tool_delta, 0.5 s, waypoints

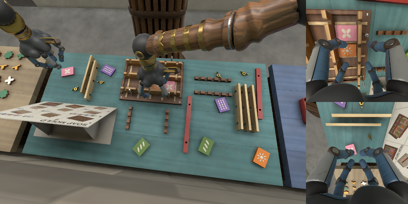R -517 617 437, 0 100 -1, -78 0 -63, 30, tips 0 -25 178, 25 0 179, 0 25 179, -25 0 179. L -28 701 323, 10 99 -9, 62 -13 -77, 91, tips 0 54 179, 54 0 179, 0 -56 179, -54 0 179. Base. Camera 1604, -6 94 33, 100 6 0

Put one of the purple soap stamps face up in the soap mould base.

R500500500t500500500i500500500m500500500r500500500 L500504475500500500499t500500500i500500500m499501500r500500499 B500500500
